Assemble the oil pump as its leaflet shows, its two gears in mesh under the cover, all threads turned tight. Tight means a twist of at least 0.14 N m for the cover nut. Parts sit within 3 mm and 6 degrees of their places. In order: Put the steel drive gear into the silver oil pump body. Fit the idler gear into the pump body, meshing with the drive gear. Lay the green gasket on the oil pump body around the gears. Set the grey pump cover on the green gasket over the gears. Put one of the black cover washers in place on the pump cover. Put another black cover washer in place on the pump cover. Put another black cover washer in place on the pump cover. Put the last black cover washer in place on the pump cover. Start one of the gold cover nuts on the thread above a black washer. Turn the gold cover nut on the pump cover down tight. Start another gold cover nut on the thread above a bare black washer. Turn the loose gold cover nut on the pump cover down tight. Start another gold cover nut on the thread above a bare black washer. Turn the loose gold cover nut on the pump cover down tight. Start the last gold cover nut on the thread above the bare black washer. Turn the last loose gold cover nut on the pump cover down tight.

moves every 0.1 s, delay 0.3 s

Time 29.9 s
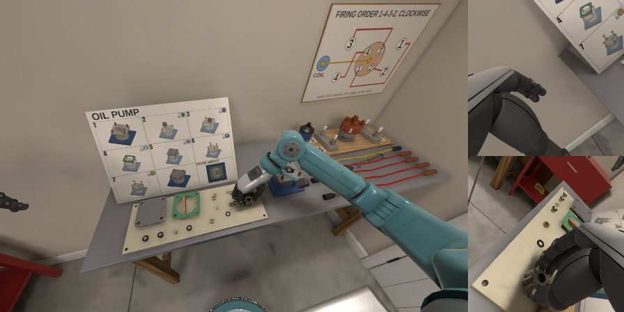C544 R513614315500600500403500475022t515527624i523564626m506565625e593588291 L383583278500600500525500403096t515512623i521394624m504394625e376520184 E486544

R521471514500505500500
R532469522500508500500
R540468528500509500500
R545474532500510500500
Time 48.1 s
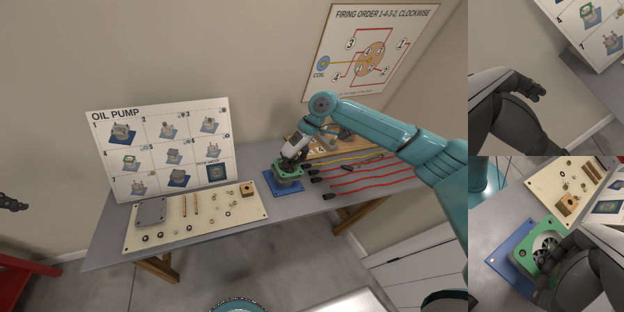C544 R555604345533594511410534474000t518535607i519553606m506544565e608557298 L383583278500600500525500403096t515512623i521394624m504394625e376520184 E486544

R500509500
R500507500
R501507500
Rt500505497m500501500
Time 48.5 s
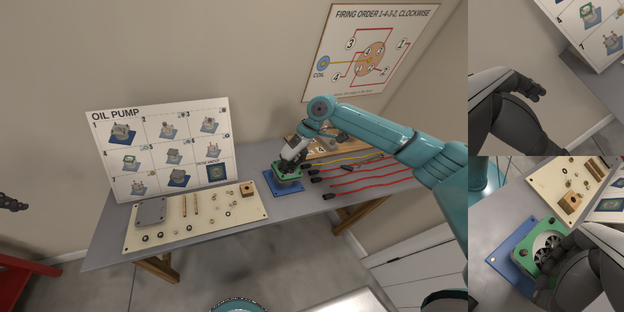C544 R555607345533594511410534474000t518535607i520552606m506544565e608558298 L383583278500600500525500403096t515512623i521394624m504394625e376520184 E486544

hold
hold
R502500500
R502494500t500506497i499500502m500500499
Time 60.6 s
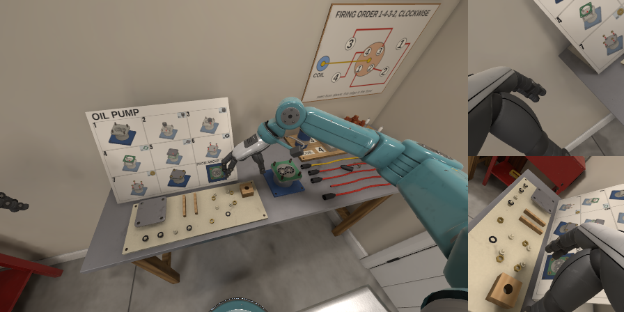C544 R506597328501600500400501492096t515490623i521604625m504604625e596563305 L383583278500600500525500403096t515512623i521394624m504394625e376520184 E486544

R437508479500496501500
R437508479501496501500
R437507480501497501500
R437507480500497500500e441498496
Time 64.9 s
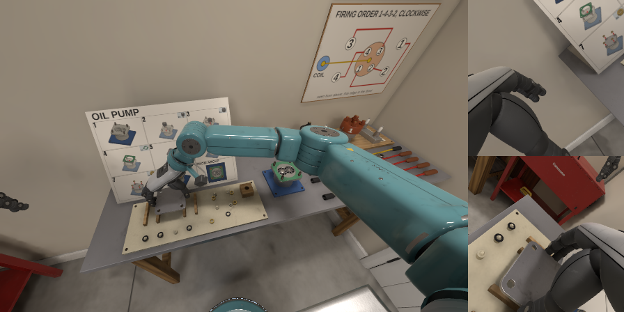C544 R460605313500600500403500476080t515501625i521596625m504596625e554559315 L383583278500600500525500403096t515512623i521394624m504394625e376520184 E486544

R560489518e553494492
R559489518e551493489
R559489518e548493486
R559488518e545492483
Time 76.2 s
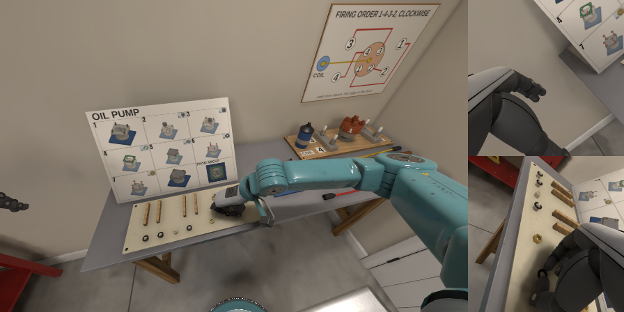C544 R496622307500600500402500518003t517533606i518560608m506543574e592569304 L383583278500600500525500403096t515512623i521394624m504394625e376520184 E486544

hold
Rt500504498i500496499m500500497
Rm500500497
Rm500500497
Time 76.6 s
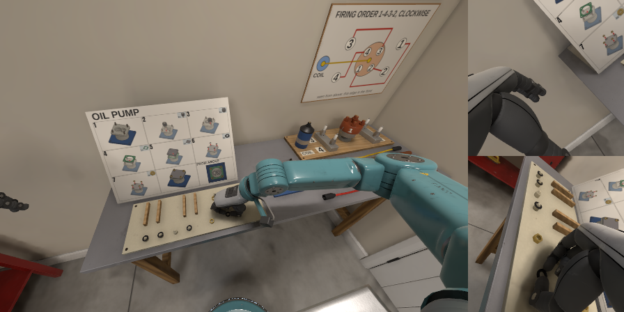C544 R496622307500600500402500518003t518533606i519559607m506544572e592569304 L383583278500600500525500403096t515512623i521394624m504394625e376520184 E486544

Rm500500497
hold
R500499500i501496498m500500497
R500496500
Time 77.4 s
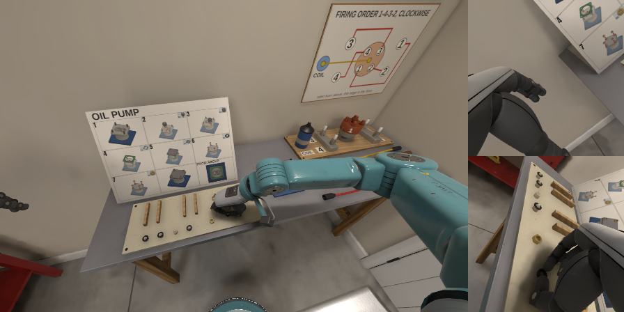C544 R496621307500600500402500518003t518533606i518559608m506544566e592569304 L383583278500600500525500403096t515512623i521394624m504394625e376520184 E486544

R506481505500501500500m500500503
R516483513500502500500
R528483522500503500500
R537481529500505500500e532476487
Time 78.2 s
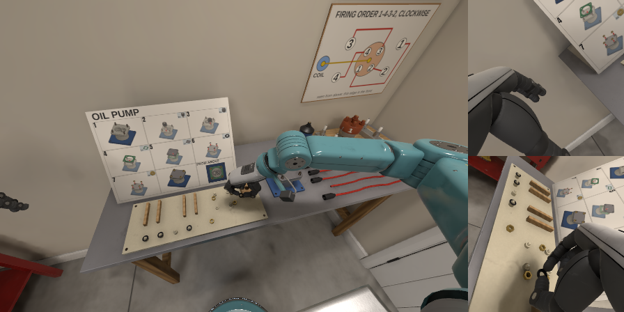C544 R511605319500600500403500525003t518533606i518559608m506544567e606556300 L383583278500600500525500403096t515512623i521394624m504394625e376520184 E486544

R546490536500506500500
R547496537500506500500
R547499537500506500500
R547500536500505499500i501497499
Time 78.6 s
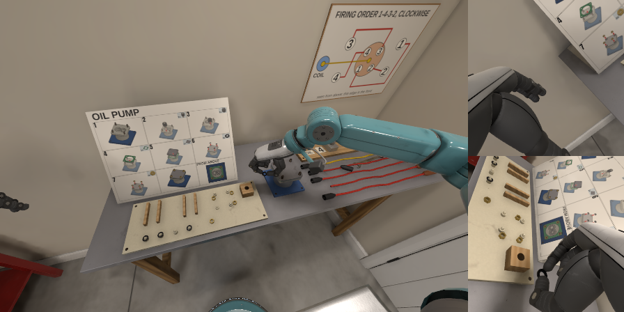C544 R528598331500600500405500531003t518533606i518559608m506544567e614551294 L383583278500600500525500403096t515512623i521394624m504394625e376520184 E486544

R540504530500505499500t500503498i501496498m500500499
R528510522500506500500m500500498
R516511513500505500500t500504498m500500497
R507507505t500503499
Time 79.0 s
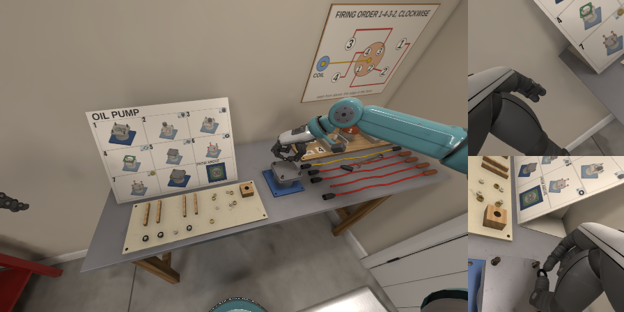C544 R547598346500600500408500539003t518533606i518559608m506544567e619549288 L383583278500600500525500403096t515512623i521394624m504394625e376520184 E486544

Rt499501499i500497498
Rt500501499m500500502
Ri500498499
Rm500500503
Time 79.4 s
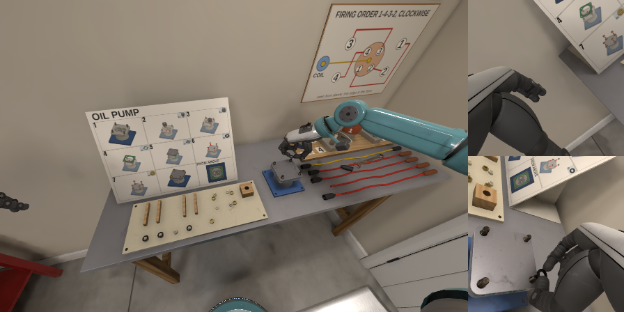C544 R553601351500600499410500544003t518533606i518559608m507544564e620550287 L383583278500600500525500403096t515512623i521394624m504394625e376520184 E486544

R499501500
R499503499
R499505499
R500505499
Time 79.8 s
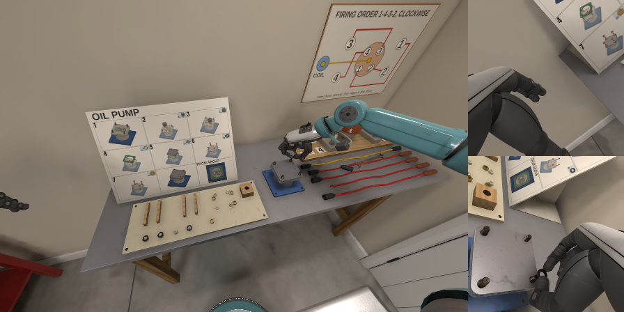C544 R553601351500600500410500544003t518533606i518559608m507544567e620550287 L383583278500600500525500403096t515512623i521394624m504394625e376520184 E486544

R500505500
R500505500
R500507500
R500509500t500501500i501497499
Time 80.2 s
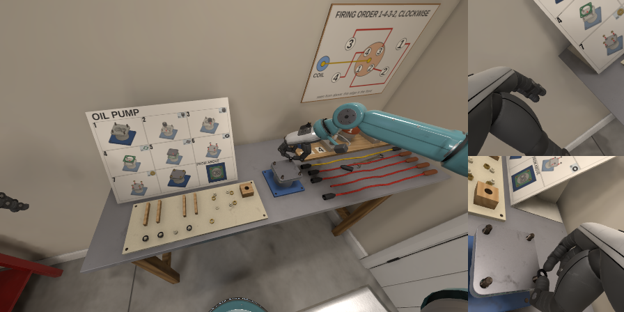C544 R553603351500600500410500544003t518533606i518559608m507544567e620550287 L383583278500600500525500403096t515512623i521394624m504394625e376520184 E486544

hold
R500503500t500501500
hold
Rt500502499i500499499
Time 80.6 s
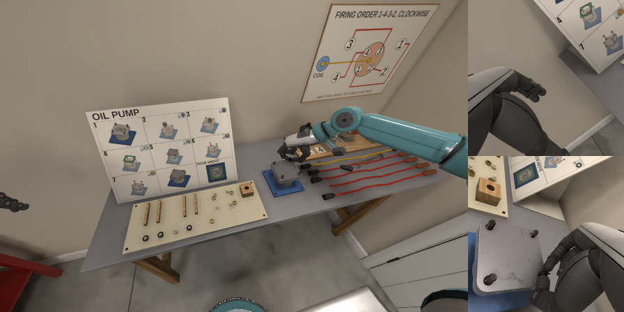C544 R553606351500600499410500543001t518534606i519557607m507544567e620551287 L383583278500600500525500403096t515512623i521394624m504394625e376520184 E486544

Rt500502499m500500499
Ri500499500
Rt500499500i500500501m500500501
Ri500501500m500500501
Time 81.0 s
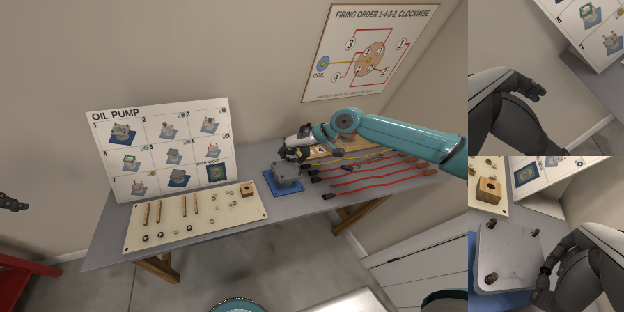C544 R553606351500600500410500544000t518535605i519556607m507544567e620551287 L383583278500600500525500403096t515512623i521394624m504394625e376520184 E486544

Rt500498501i500502500
Rt500497500i500503499
Rt500496500i500504500
Rt500496501i499507501m500499503
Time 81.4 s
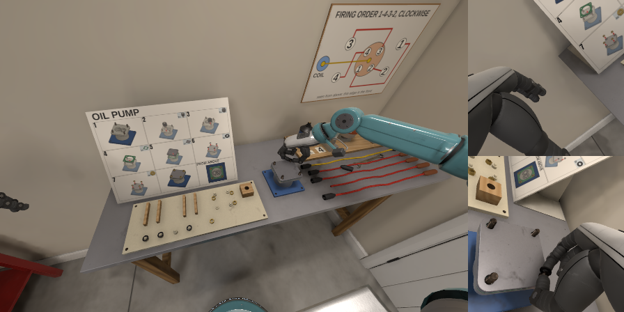C544 R553606351500600500410500544002t518534606i519557607m507544568e620551287 L383583278500600500525500403096t515512623i521394624m504394625e376520184 E486544

Rt500498501m500499505
Rt500499500m500500505
Ri499501500
Rm500500502
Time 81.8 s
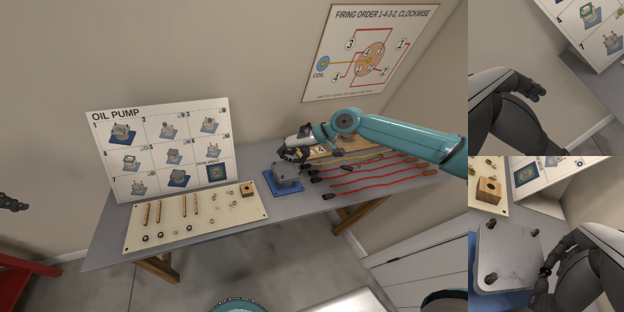C544 R553606351500600500410500544008t517530606i519563607m507544569e620551287 L383583278500600500525500403096t515512623i521394624m504394625e376520184 E486544

Rt500498500i500502500
Rt500497501i500503500
R500499500501500499500
R499499501
R497499501500499500500e499497502
R496499501500488500500
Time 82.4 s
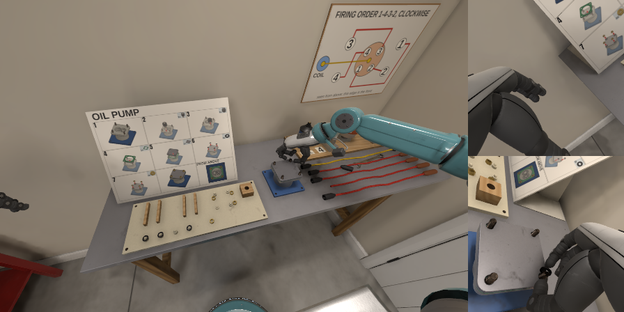C544 R553606351500600500410500544013t518527607i518567608m507543574e620551287 L383583278500600500525500403096t515512623i521394624m504394625e376520184 E486544

R498500500500475500500
R499500500500467500500
R499500500500465500500
R498500500500465500500
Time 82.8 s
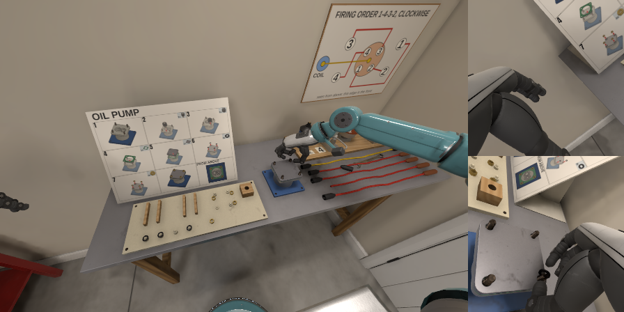C544 R552606351501600500407500538014t518526607i518568608m507543574e619551288 L383583278500600500525500403096t515512623i521394624m504394625e376520184 E486544

R499500500500465500500
R499500500500465499500
R499500500500465499500e472499522
R499500499500465500500
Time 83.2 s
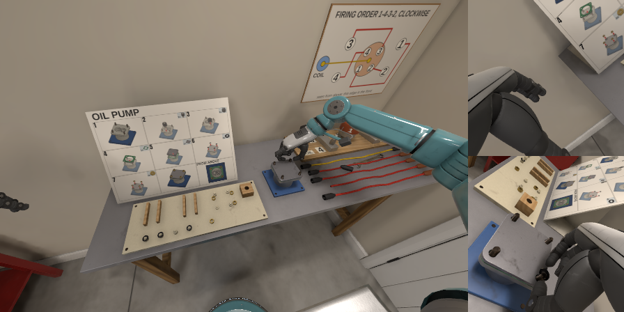C544 R551606351500600501401500484014t518526607i518568608m507543574e609555298 L383583278500600500525500403096t515512623i521394624m504394625e376520184 E486544

R500500499500465500500
R500500499500465499500
R499500499500466499500
R499500500500476500500
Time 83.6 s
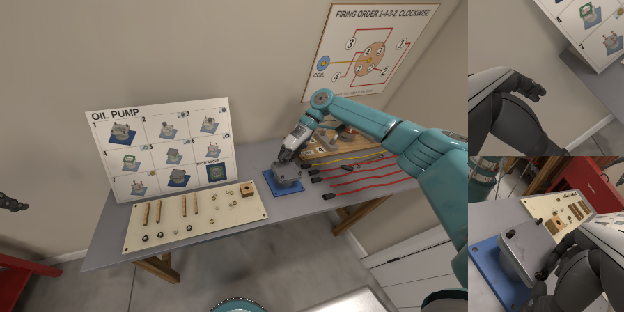C544 R551605351500600501418500443014t518526607i518568608m507543574e600554305 L383583278500600500525500403096t515512623i521394624m504394625e376520184 E486544

hold
hold
hold
hold
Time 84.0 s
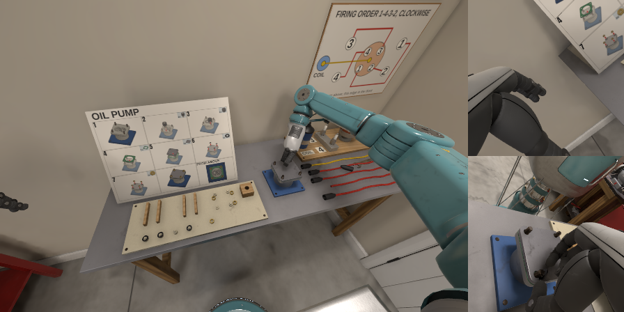C544 R551605350499600500451500413014t518526607i518568608m507543574e589554311 L383583278500600500525500403096t515512623i521394624m504394625e376520184 E486544

R500502500
R500503499t500503500i500497500
Rt500506499i500495500
Ri500495500
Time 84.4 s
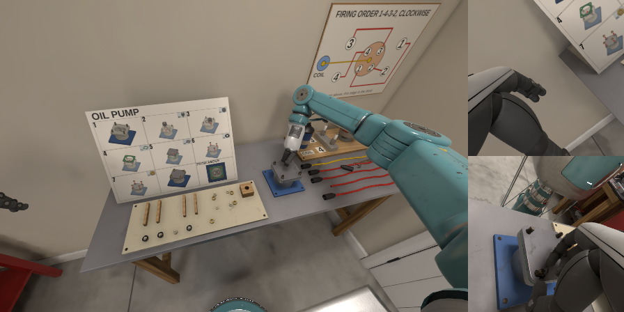C544 R551606350499600500452500412014t518526607i518568608m507543574e589554311 L383583278500600500525500403096t515512623i521394624m504394625e376520184 E486544

Ri501495500
Rt500501500i501495500
Rt500501500i501495500
Rt500502500i500498500
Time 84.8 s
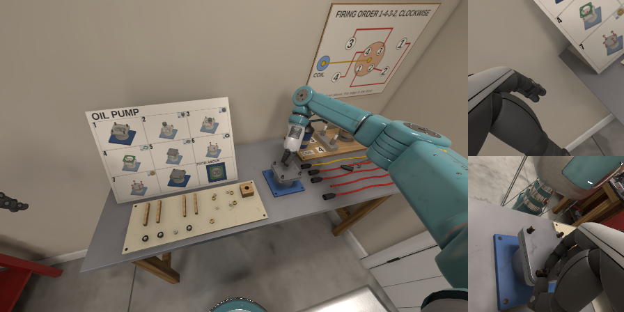C544 R551606350499600500452500412007t518531606i518563608m507543574e589554311 L383583278500600500525500403096t515512623i521394624m504394625e376520184 E486544

Rt500500499i500499499
Rt500501499i500498499m500500497
hold
Rt500503499i500497499m500500497
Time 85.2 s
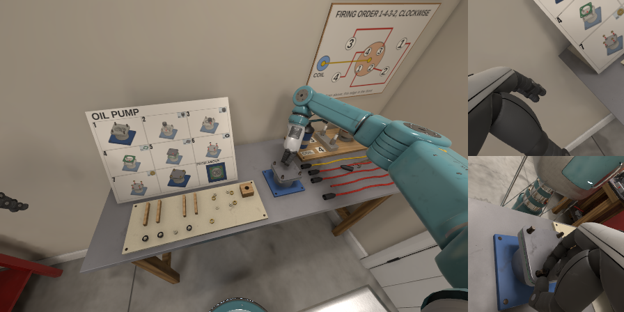C544 R551606350499600500452500412004t517532607i518559608m507543574e589554311 L383583278500600500525500403096t515512623i521394624m504394625e376520184 E486544

Rm500500497
Rt500501499m500500497
Rt500501500i500498500
hold
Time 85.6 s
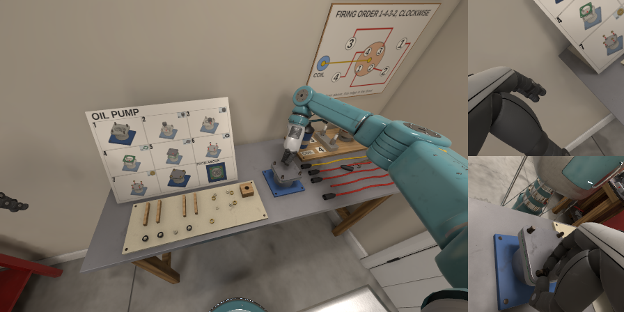C544 R551606350499600500452500412003t517533606i518558607m507543571e589554311 L383583278500600500525500403096t515512623i521394624m504394625e376520184 E486544

Rt500500501i500500501m500500506
Rt500504501i500496501
hold
Rt500500501i500501500
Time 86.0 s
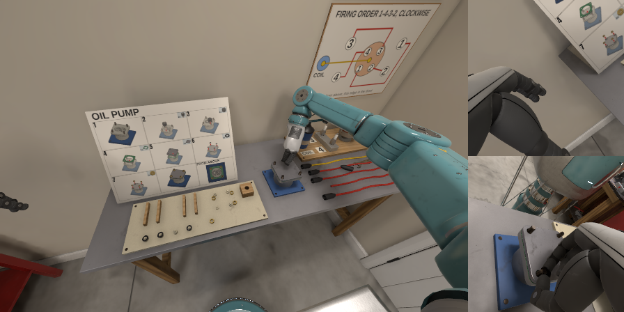C544 R551606350499600500452500412000t517535606i519556607m507543570e589554311 L383583278500600500525500403096t515512623i521394624m504394625e376520184 E486544

R500501501500500499500t501493500i499512499
Rt500488500i498518499
R500500500t500488500i498517499
Rt499494500i498511499
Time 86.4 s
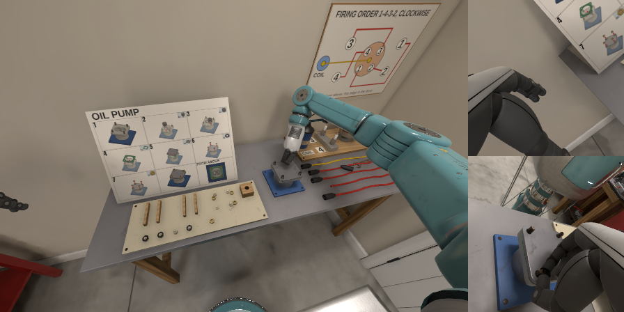C544 R551606350499600500452500412000t517536607i519555608m507543574e589554311 L383583278500600500525500403096t515512623i521394624m504394625e376520184 E486544

Rt500500499i500503500
Ri501496501
Rt500501500i501494501
hold
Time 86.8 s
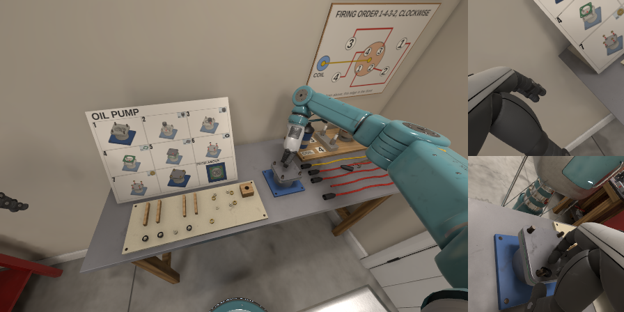C544 R551606350500600500452500412019t517524607i516574607m507543574e588554311 L383583278500600500525500403096t515512623i521394624m504394625e376520184 E486544

R500500500i500497500
R500498500
R500493500
R499490498
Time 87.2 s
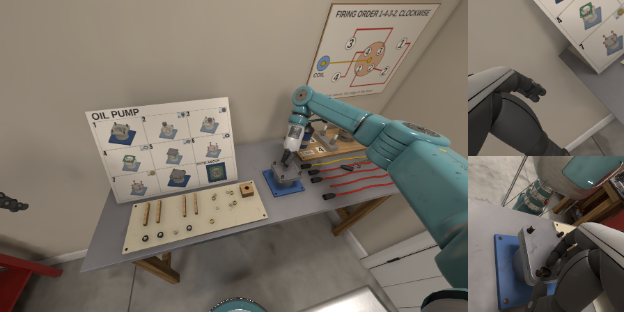C544 R551606350500600500452500412016t517525607i517569608m507543574e588554311 L383583278500600500525500403096t515512623i521394624m504394625e376520184 E486544

R498493494
R498496492e507496498
R498499493i500501500
R497500494
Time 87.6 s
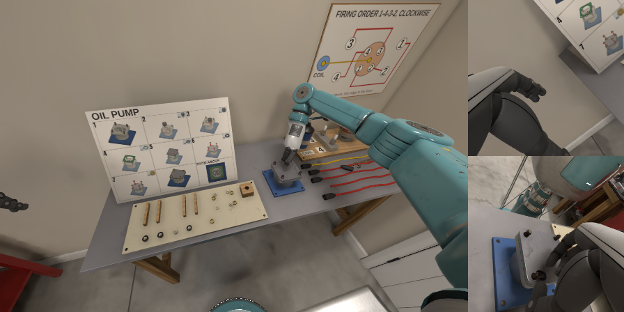C544 R551603349500600500452501412015t517525607i517568607m507543574e590553310 L383583278500600500525500403096t515512623i521394624m504394625e376520184 E486544

R496501495
R496500497
R497500496
R497500497
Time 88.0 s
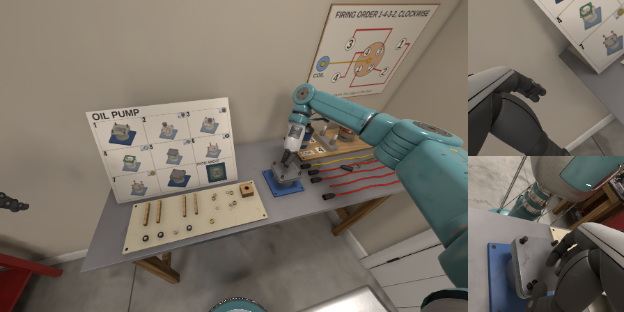C544 R550603347500600500452501412015t517526607i517568607m507543574e592553310 L383583278500600500525500403096t515512623i521394624m504394625e376520184 E486544

R499500498
hold
hold
hold
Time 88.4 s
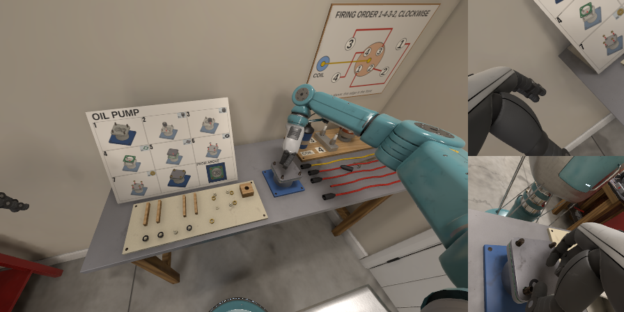C544 R548603346500600500452501412015t517525607i517568607m507543574e592553309 L383583278500600500525500403096t515512623i521394624m504394625e376520184 E486544

R501499501499519500500t500501500
R501499502500539500500t500503499i500498499m500500498
R503498503500549500500t500502500i500498500m499500500
R502497503500549501500t500501500i500499500e539496473
R502497503500549501500t500502500i500498500m500500498
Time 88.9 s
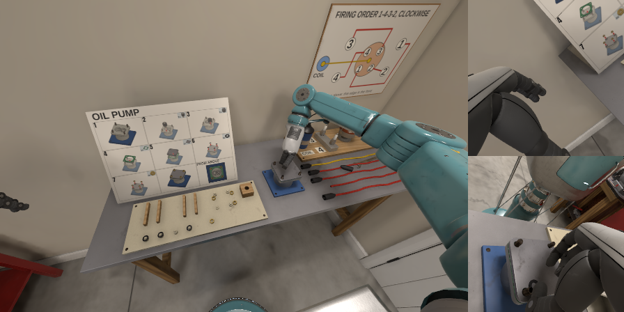C544 R548603346500600500444500417015t517526607i517568607m507543574e594554308 L383583278500600500525500403096t515512623i521394624m504394625e376520184 E486544

R502498502500549501500t500499500i500500501m500500501
R502498502500550501500t500501499i500498499m500500499
R502498502500549501500t501500500i500499500m500500501
R501498502500547501500t500501499i500498499
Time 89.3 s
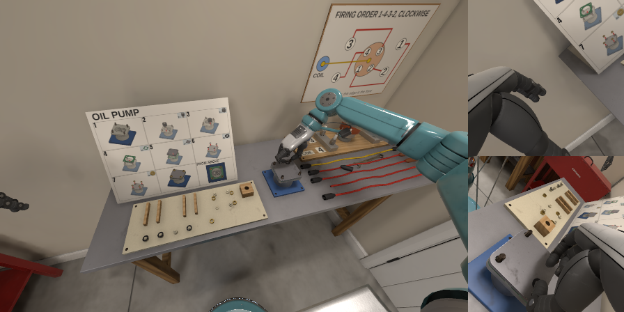C544 R549602347501600500404501473012t517528606i517567607m506543573e610553298 L383583278500600500525500403096t515512623i521394624m504394625e376520184 E486544

R501498502500546501500t500500501i500500501
R501498502500545501500
R501498502500545501500
R501498503501534501500
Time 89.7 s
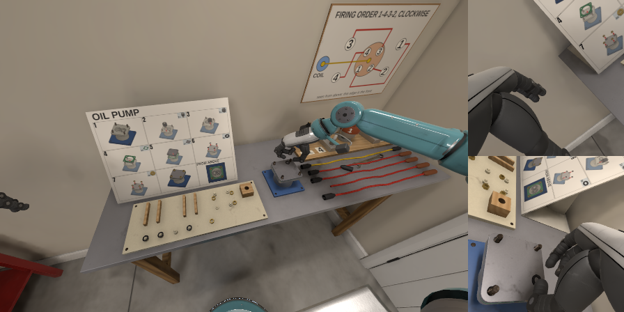C544 R550602348500600500409500541011t518529606i518565607m506543573e620550287 L383583278500600500525500403096t515512623i521394624m504394625e376520184 E486544

R501498503501517500500
hold
R500500500
hold
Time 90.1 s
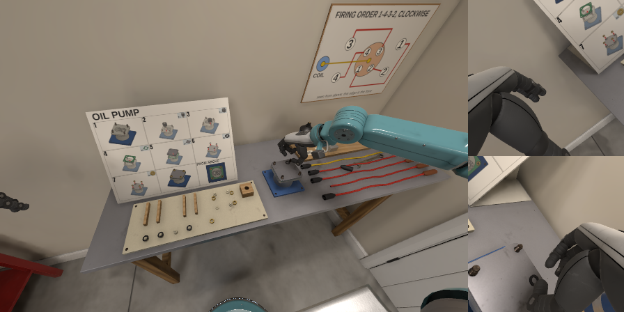C544 R550601349499600500447499585011t517528607i517566608m506543574e622549284 L383583278500600500525500403096t515512623i521394624m504394625e376520184 E486544

R500502500
R500508500499500500500e500498501
R500513499
R500514500
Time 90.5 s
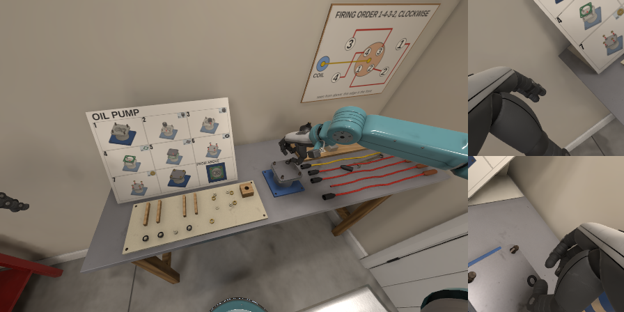C544 R551601349500600500451500587011t517528607i517566608m506543574e622549285 L383583278500600500525500403096t515512623i521394624m504394625e376520184 E486544

R500512500
R500507500
hold
R500501499
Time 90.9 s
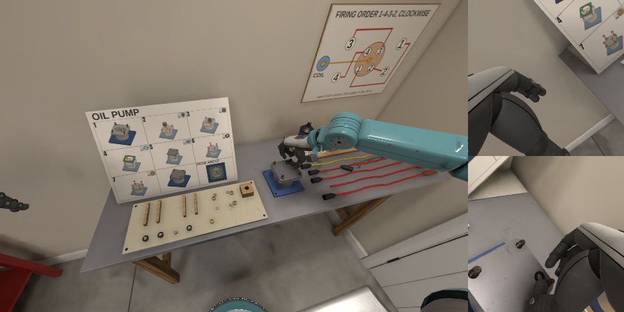C544 R551605349500600500451500587011t517528607i517566608m506543574e622549285 L383583278500600500525500403096t515512623i521394624m504394625e376520184 E486544

Rt500503500i500497500
Rt500505500i500495500
hold
Ri500495500
Ri500495500
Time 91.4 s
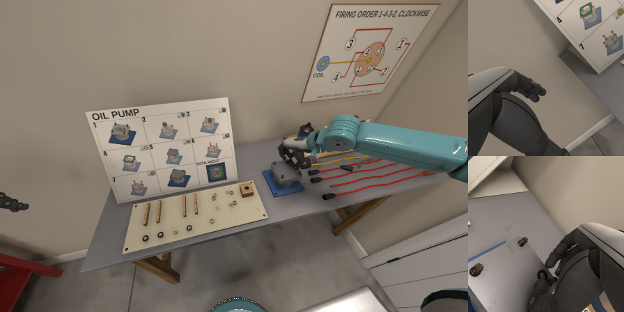C544 R551606349500600500451500587009t517530607i518564608m506543574e622550285 L383583278500600500525500403096t515512623i521394624m504394625e376520184 E486544

Rt500502499
Rt500498499i500499500
Rt500501499i500498499m500500499
Rt501503498i501496498m500500497
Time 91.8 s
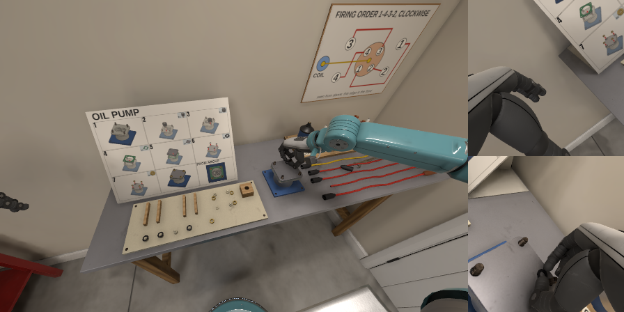C544 R551606348500600500451500587002t517533607i518558608m506543574e622550285 L383583278500600500525500403096t515512623i521394624m504394625e376520184 E486544

Rm500500497
Rt501504498i501496498m500500497
Rm500500497
Rm500500497
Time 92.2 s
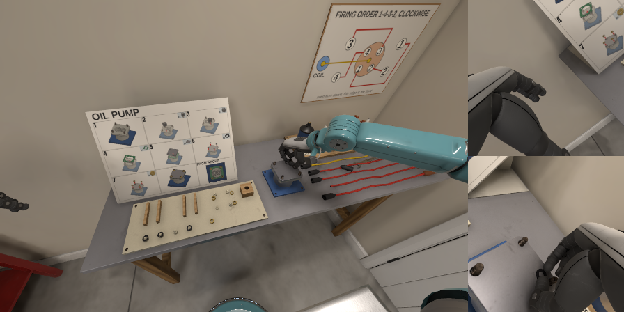C544 R551606348500600500451500587002t518533606i518558607m506543572e622550285 L383583278500600500525500403096t515512623i521394624m504394625e376520184 E486544

Rm500500497
hold
Rt500503498m500500497
R500498500
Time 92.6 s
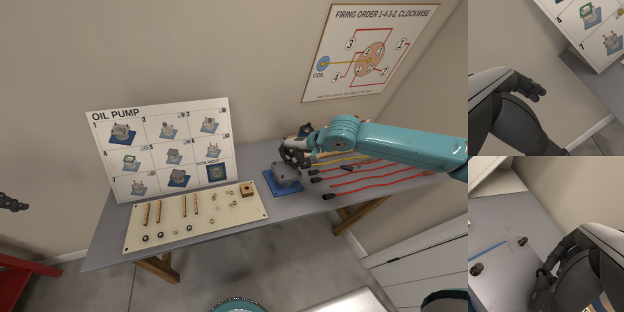C544 R551606348500600500451500587002t518533606i519558608m506543568e622550285 L383583278500600500525500403096t515512623i521394624m504394625e376520184 E486544

R500493500
R500489501500498500500m500501498
R501488501500495500500
R502492503500486500500
R504497504500473499500
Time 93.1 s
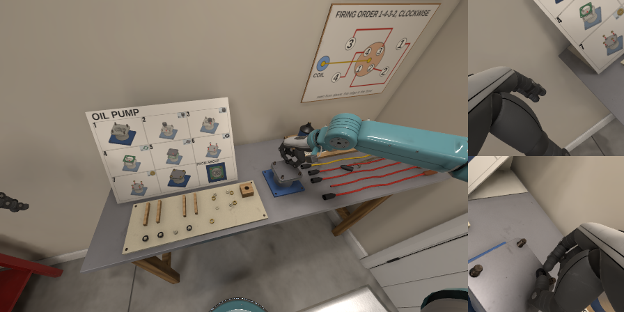C544 R551605348500600499450500587002t518534606i519558608m506543565e622549285 L383583278500600500525500403096t515512623i521394624m504394625e376520184 E486544

R506500505500465500500
R506500506500462500500
R503500505500471500500
R500500502500485500500
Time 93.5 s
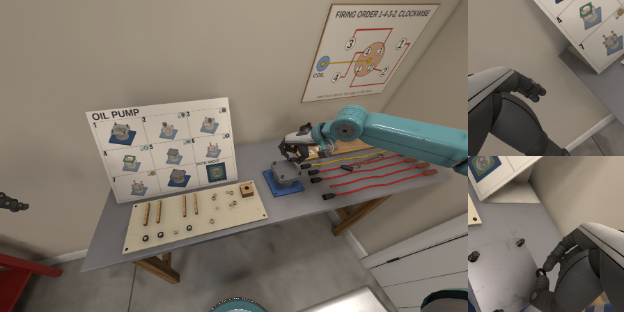C544 R552602349501600499429501570003t518534606i519558608m506544563e622548285 L383583278500600500525500403096t515512623i521394624m504394625e376520184 E486544

R500500500500496500500
hold
hold
R501502500
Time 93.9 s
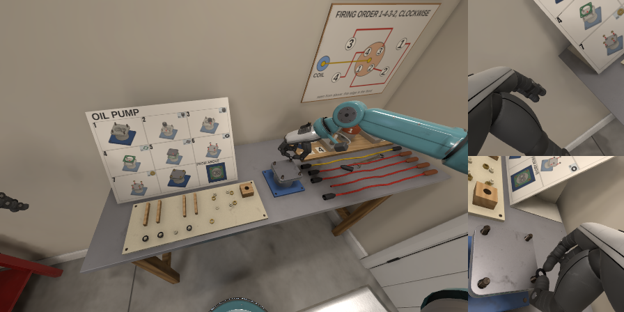C544 R553602351500600499410501543003t518534606i519558608m506544563e620549287 L383583278500600500525500403096t515512623i521394624m504394625e376520184 E486544

R501503500
hold
hold
hold
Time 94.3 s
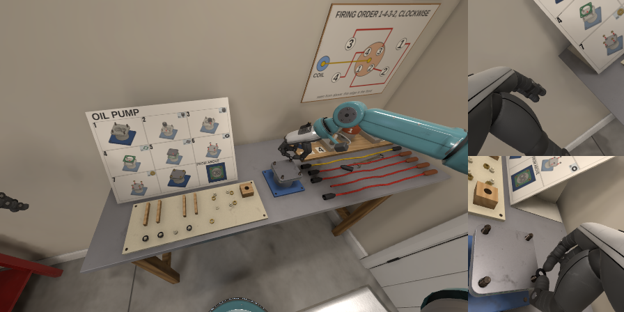C544 R553602351500600499410501544003t518534606i519558608m506544563e620549287 L383583278500600500525500403096t515512623i521394624m504394625e376520184 E486544

hold
R500501501
R500503501
R500505500
R500508500
R500509500
R500506500
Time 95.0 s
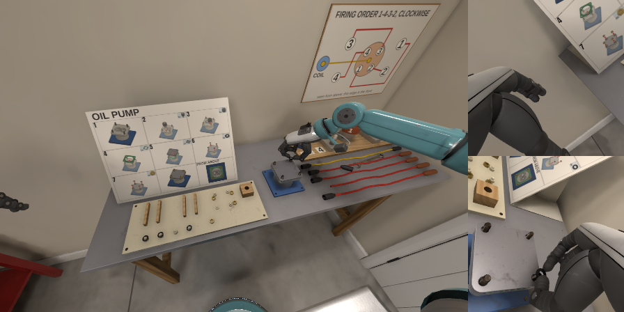C544 R553603351500600499410501544003t518534606i519558608m506544563e620550288 L383583278500600500525500403096t515512623i521394624m504394625e376520184 E486544

hold
hold
Rt499502499i500496499
Rt500501500i500499500
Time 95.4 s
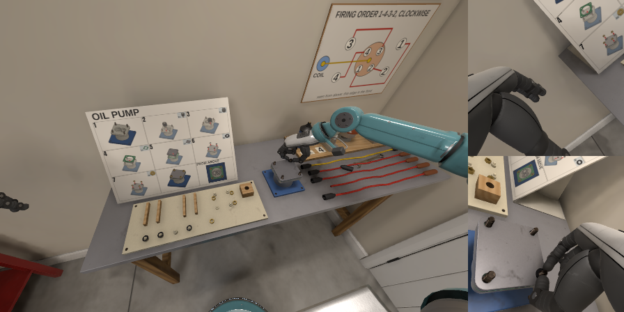C544 R553606351500600499410501544003t518534606i519558608m506544563e620551288 L383583278500600500525500403096t515512623i521394624m504394625e376520184 E486544

Rt500499500i500501500
Rt500498500i500502500
Rt500497500i500503500
Rt500496501i499506500m500499504
